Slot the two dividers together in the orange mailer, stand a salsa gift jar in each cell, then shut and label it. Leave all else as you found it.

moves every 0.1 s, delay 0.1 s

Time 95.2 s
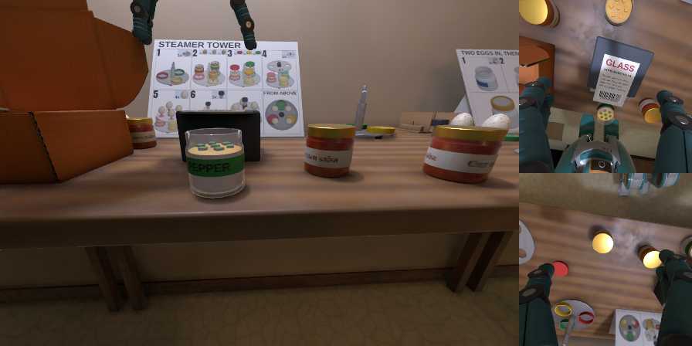C519 R554467296500600501403500476126t500425646i512574647m488574647e617425260 L474475325500600499597501525126t500575645i512426647m488426647e421429275 E486520

hold
R500496500 L500496500
R500488499501500500500e499486494 L500487499501500500500e501496500
R500479498e499473488 L501476498e502490499
R500473498501500501500e497464484 L500469498501500500500e505483496
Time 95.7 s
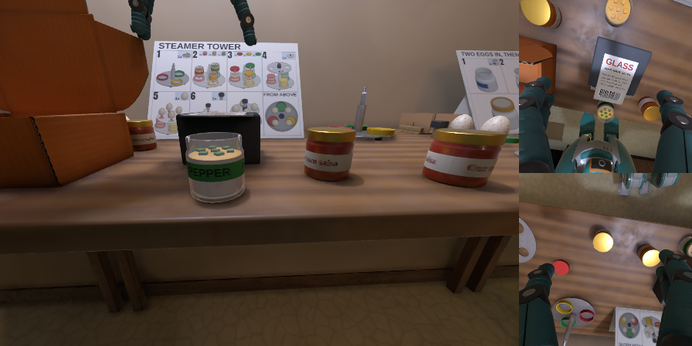C519 R554465295500600502403500476126t500425646i512574647m488574647e616424257 L474473324500600500597500525126t500575645i512426647m488426647e421430274 E486520

R501474498501500500500e496464484 L500473499501500501500e506482495
R501477499e495465485 L500477500e507482494
R500481500e495466486 L501482500e507483493
R499483500e493465486 L500484500e508484492
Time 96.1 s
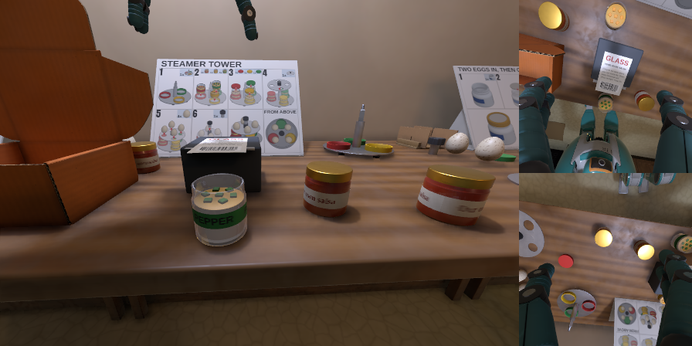C519 R554466293500600503403500475126t500425646i512574647m488574647e614420249 L474474323499600501597501525126t500575645i512426647m488426647e425434270 E486520

R499487501499500500500e491464487 L499489501499500499500e510486492
R499495503498500500500e490470491 L499499502498500499500e510494493
R499503504 L500507503
L500507503499500500500
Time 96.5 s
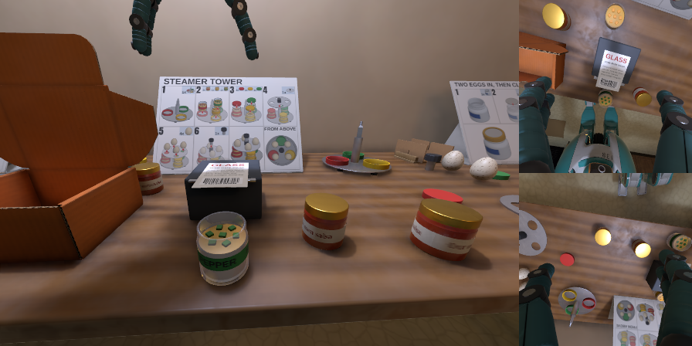C519 R554473294500600501403500475126t500425646i512574647m488574647e611417245 L475482323500600499597500525126t500575645i512426647m488426647e429440267 E486519

R501501501
L500495499
hold
E491499
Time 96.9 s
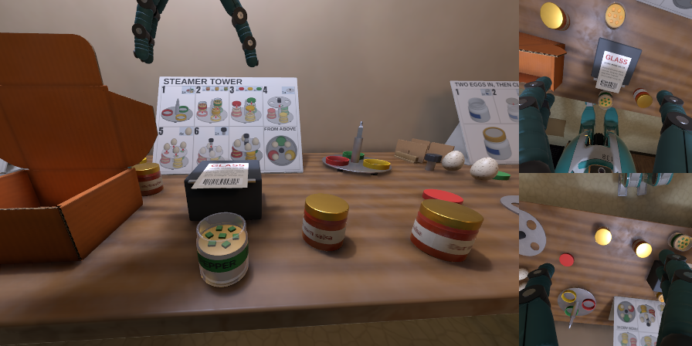C519 R554473294500600501403500475126t500425646i512574647m488574647e611417245 L474482323500600499597500525126t500575645i512426647m488426647e428440267 E486520

E467497
E436495
E410493
E403492
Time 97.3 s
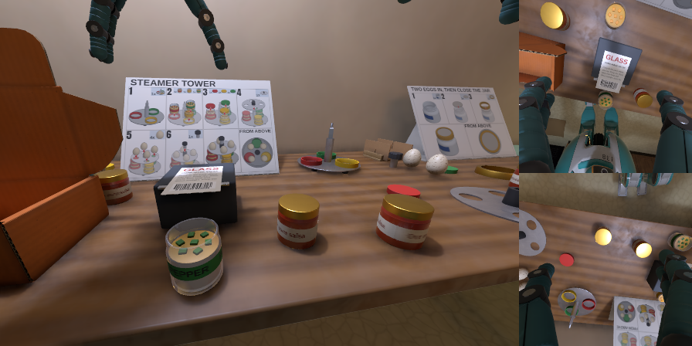C518 R538474305499600501411500455126t500425646i512574647m488574647e604418269 L454482316500600499589500545126t500575645i512426647m488426647e420441251 E473519

L500499500 E419493
E450496
hold
hold
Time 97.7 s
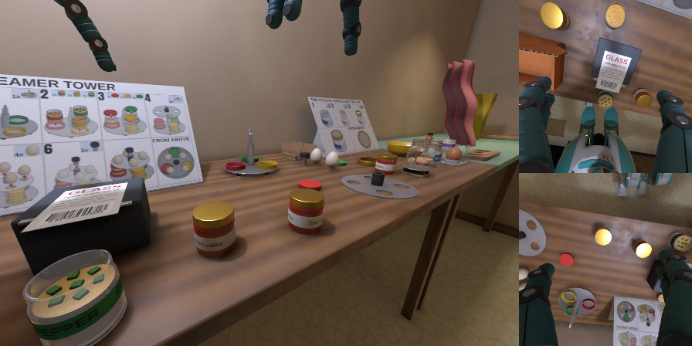C517 R514474313499600501426500433126t500425646i512574647m488574647e587419296 L429483301500600499573500568126t500575645i512426647m488426647e415441230 E458517

hold
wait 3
E503500
E520500
E547500
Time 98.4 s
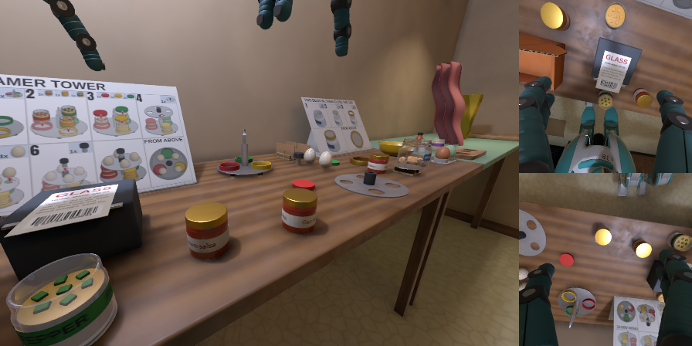C517 R513474313499600501426500432126t500425646i512574647m488574647e587419297 L429483301500600499573500568126t500575645i512426647m488426647e415441230 E457517

E581500
E612500
E635500
E648500
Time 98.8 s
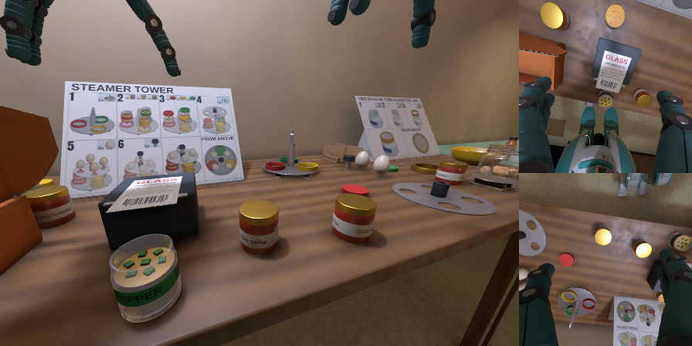C517 R544474301500600501407500462126t500425646i512574647m488574647e607419261 L460483319500600499592500539126t500575645i512426647m488426647e423441257 E478517

E650500
E641500
E621500
E592500
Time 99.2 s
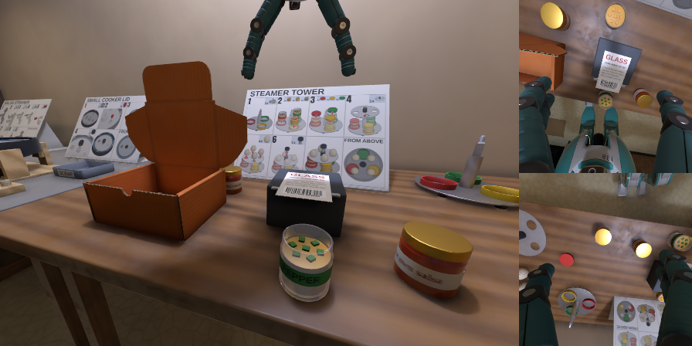C517 R581474258500600501403500524126t500425646i512574647m488574647e608419188 L524483321499600500597500477126t500575645i512426647m488426647e457441293 E514517

E556500
hold
hold
hold
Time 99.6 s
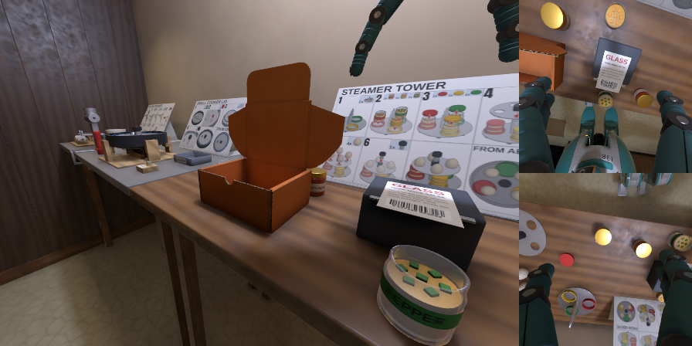C517 R587474235501600501412500547126t500425646i512574647m488574647e596419161 L548483311499600500588500453126t500575645i512426647m488426647e476441301 E528517

hold
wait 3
B500499500
B501497499
B501494499
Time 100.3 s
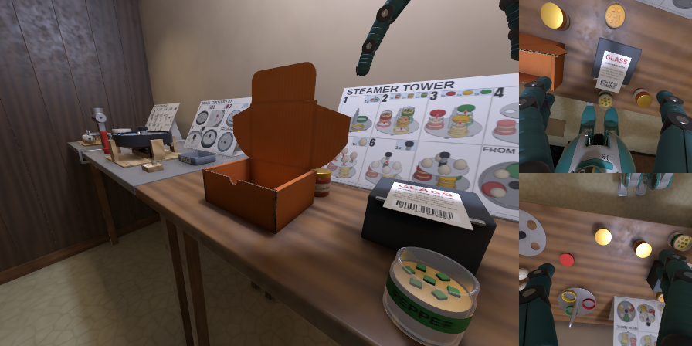C517 R587474235501600501412500548126t500425646i512574647m488574647e596419160 L549483310499600500588500453126t500575645i512426647m488426647e477441301 E529517

B502491499
B502489498
B503487497
B503485497
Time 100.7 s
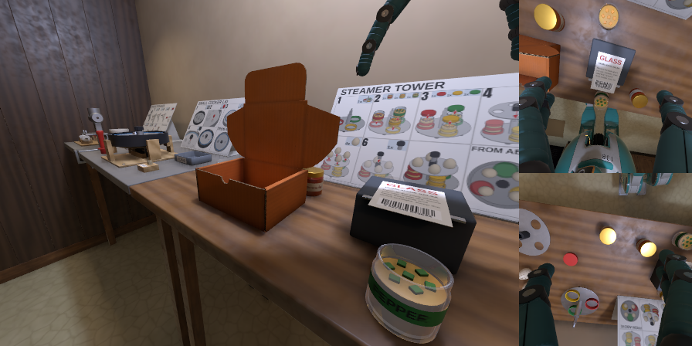C517 R587474235501600501412500548126t500425646i512574647m488574647e596419160 L549483310499600500588500453126t500575645i512426647m488426647e477441301 E529517

B504482497
B505480496
B505478496
B505476495
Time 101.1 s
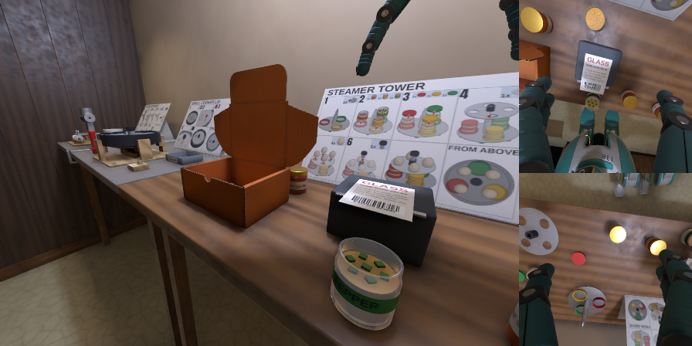C517 R587474235501600501412500548126t500425646i512574647m488574647e596419160 L549483310499600500588500453126t500575645i512426647m488426647e477441301 E529517

B505473495
B506472495
B507470495
B507468494
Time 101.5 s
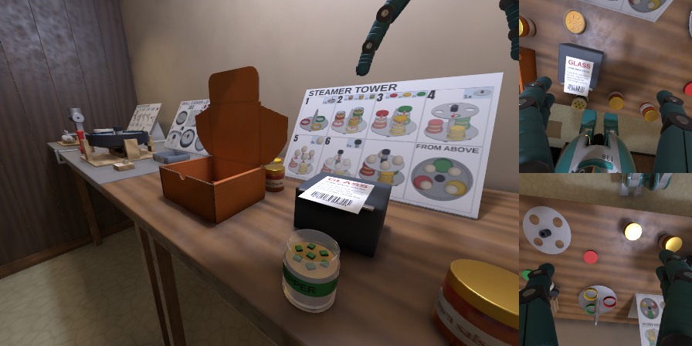C517 R587474235501600501412500548126t500425646i512574647m488574647e596419160 L549483310499600500588500453126t500575645i512426647m488426647e477441301 E529517

B507467494
B507466493
B507464493
B508463493
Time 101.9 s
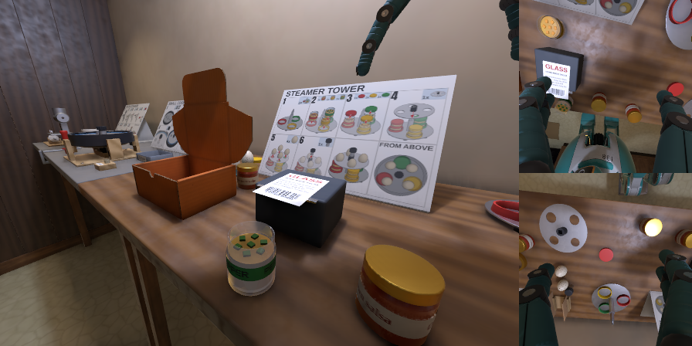C517 R587474235501600501412500548126t500425646i512574647m488574647e596419160 L549483310499600500588500453126t500575645i512426647m488426647e477441301 E529517

B508462493
B508461493
B509461493
B509460492
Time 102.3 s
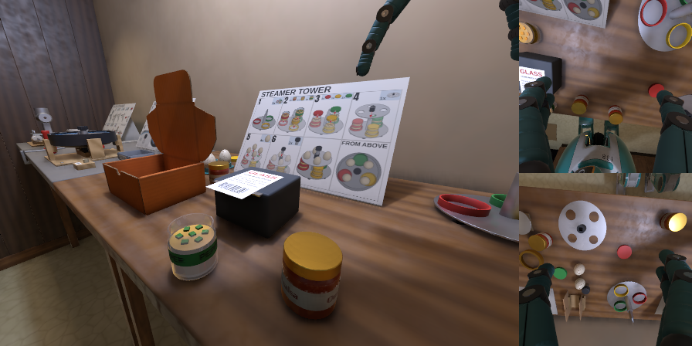C517 R587474235501600501412500548126t500425646i512574647m488574647e596419160 L549483310499600500588501453126t500575645i512426647m488426647e477441301 E529517

B508460492
B508459492
B509459493
B509460493
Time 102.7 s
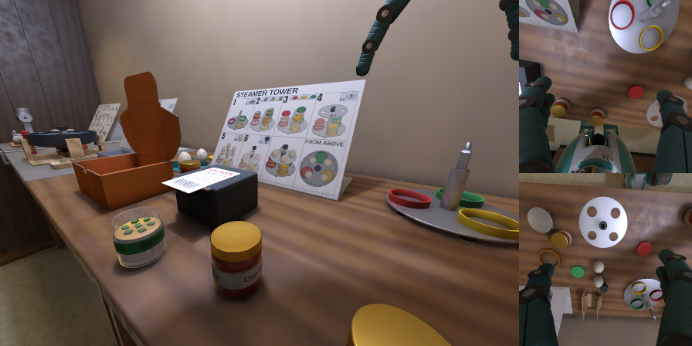C517 R587474235501600501412500548126t500425646i512574647m488574647e596419160 L549483310499600500588500453126t500575645i512426647m488426647e477441301 E529517

B509460493
B508460492
B508461492
B508462493
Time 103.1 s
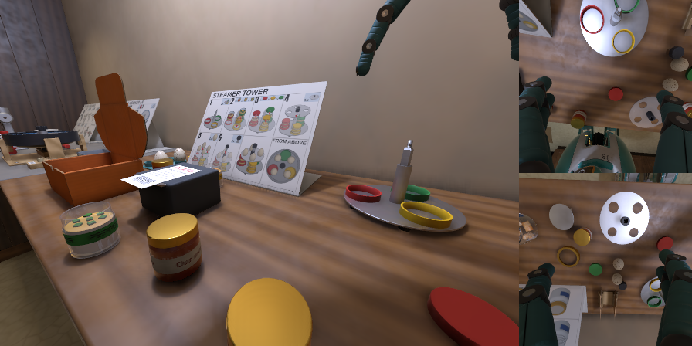C517 R587474235501600501412500548126t500425646i512574647m488574647e596419160 L549483310499600500588501453126t500575645i512426647m488426647e477441301 E529517

B508462493
B508463493
B508465493
B507466494
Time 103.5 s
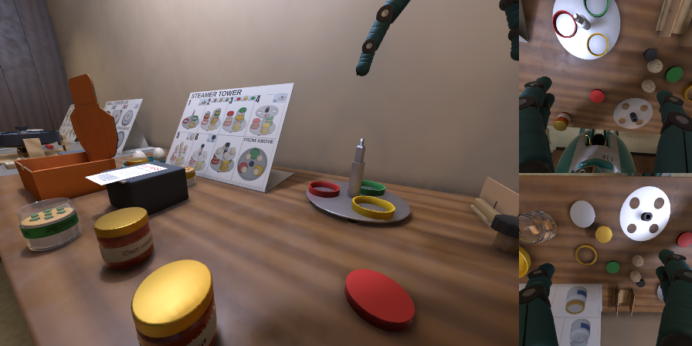C517 R587474235501600501412500548126t500425646i512574647m488574647e595419160 L549483310499600500588501453126t500575645i512426647m488426647e477441301 E529517

B507467494
B507469494
B506471494
B506472495
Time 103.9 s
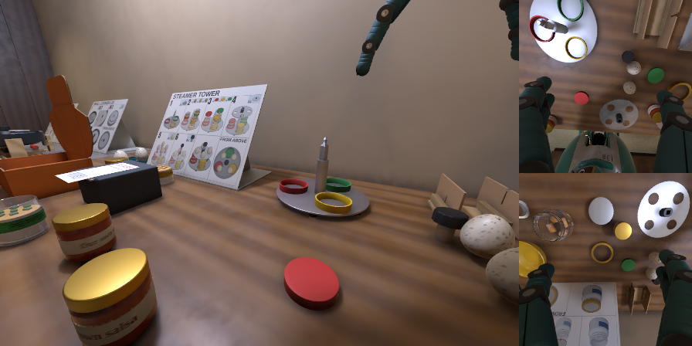C517 R587474235501600501412500548126t500425646i512574647m488574647e595419160 L549483310499600500588501453126t500575645i512426647m488426647e477441301 E529517

B505474495
B505476496
B505479496
B504481496
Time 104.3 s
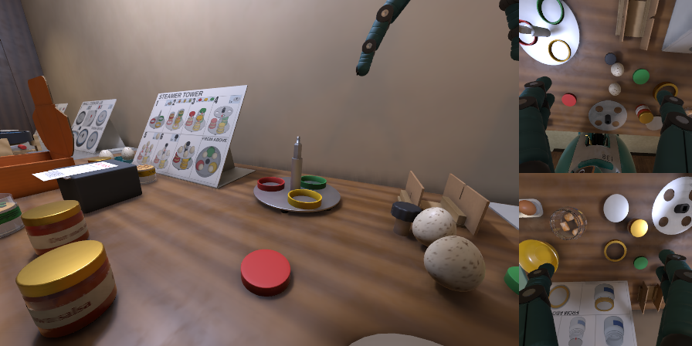C517 R587474235501600501412500548126t500425646i512574647m488574647e595419160 L549483310499600500588501453126t500575645i512426647m488426647e477441301 E529517

B504483497
B503485497
B503487498
B502490498
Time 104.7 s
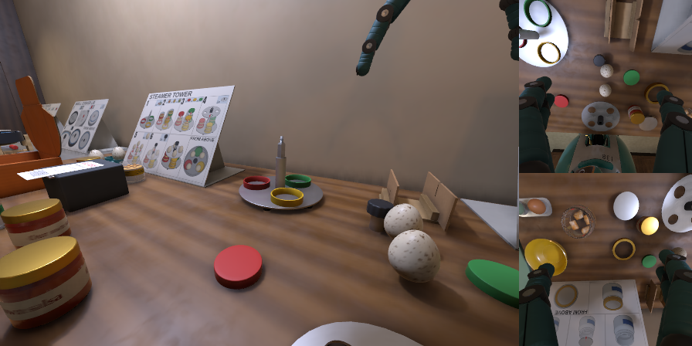C517 R587474235501600501412500548126t500425646i512574647m488574647e596419160 L549483310499600500588501453126t500575645i512426647m488426647e477441301 E529517

B502493499
B501495499
hold
hold
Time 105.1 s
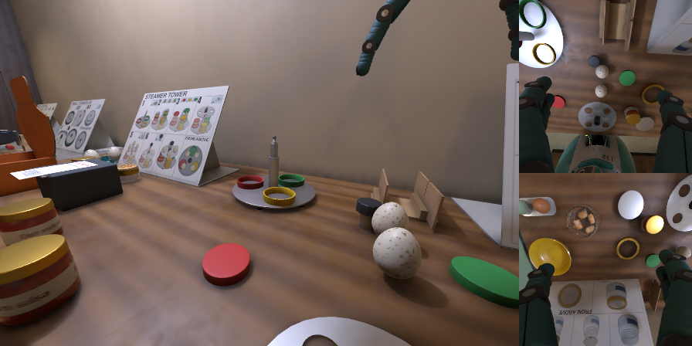C517 R587474235501600501412500548126t500425646i512574647m488574647e596419160 L549483310499600500588501453126t500575645i512426647m488426647e477441301 E529517

hold
hold
hold
hold
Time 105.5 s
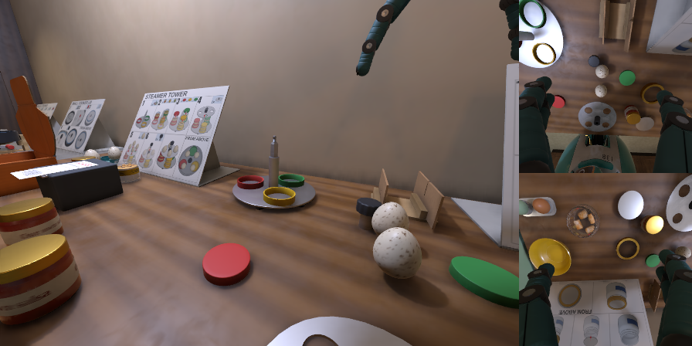C517 R587474235501600501412500548126t500425646i512574647m488574647e596419160 L549483310499600500588500453126t500575645i512426647m488426647e477441301 E529517

L503511507501500500500t500495500i500505500m500505500
L506523516503500500500t500488500i500512500m500512500
L509534523503500501500t500488500i500512500m500512500
L511539526504500501500t500490500i500511500m500511500
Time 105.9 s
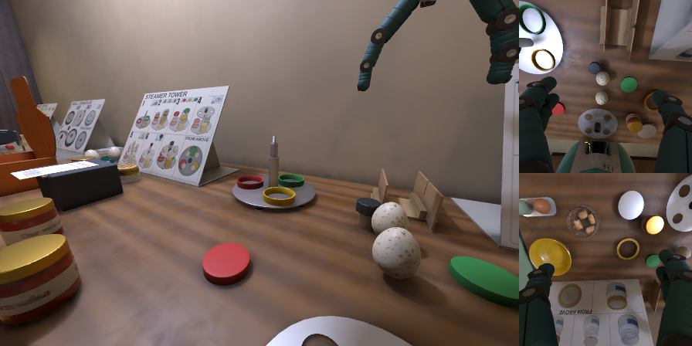C517 R587474235501600501412500548126t500425646i512574647m488574647e596419160 L551491316499600503588502453111t500565646i512437647m488437647e479446301 E529517

L512544526505500500500t500493500i500511500m500511500
L511543524505500500500t500495500i500511500m500511500
L509537521504500500500t500495500i500511500m500511500
L507529516504500500500t500494500i500511500m500511500
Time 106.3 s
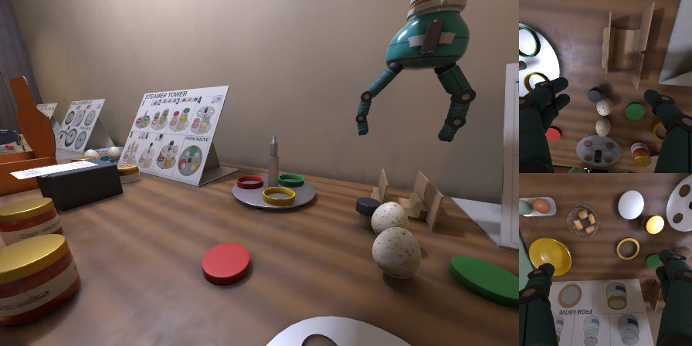C517 R587474235501600501412500548126t500425646i512574647m488574647e596419160 L555509327498600509588506453091t500557646i512449647m488449647e485455299 E529517

L504516509t500492500i500511500m500511500
L501506503t500492500i500511500m500511500
Lt500491500i500512500m500512500
Lt500491500i500512500m500512500
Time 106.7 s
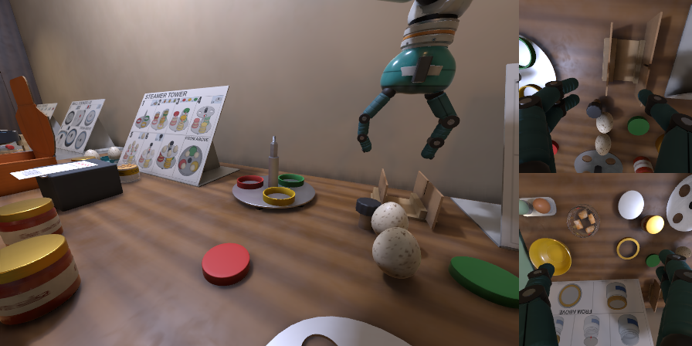C517 R587474235501600501412500548126t500425646i512574647m488574647e596419160 L556513329498599511588507453069t500548646i512462647m488462647e487458299 E529517

Lt500491500i500512500m500512500
Lt500491500i500513500m500513500
Lt500489500i500512500m500512500
Lt500488500i500506500m500506500
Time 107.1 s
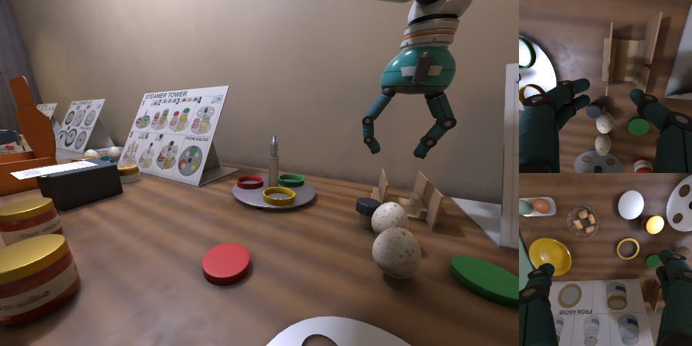C517 R587474235501600501412500548126t500425646i512574647m488574647e596419160 L556513329498599511588507453044t500537646i512476647m488476647e487458299 E529517

Lt500487500i500505500m500505500
Lt500487500
L500502500t500492498i500508498m500508498
L500511500500501500500t500496499i500501499m500501499
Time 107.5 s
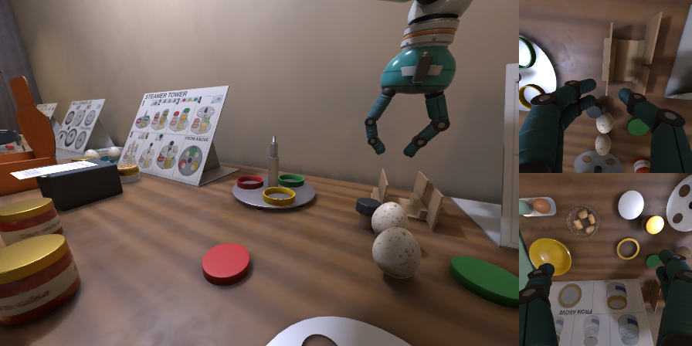C517 R587474235501600501412500548126t500425646i512574647m488574647e596419160 L556514329498599511588507453023t500522646i512482647m488482647e486458299 E529517

L500522501t500498500i500499500m500499500
L500527501500501500500
L501526501
L501522500
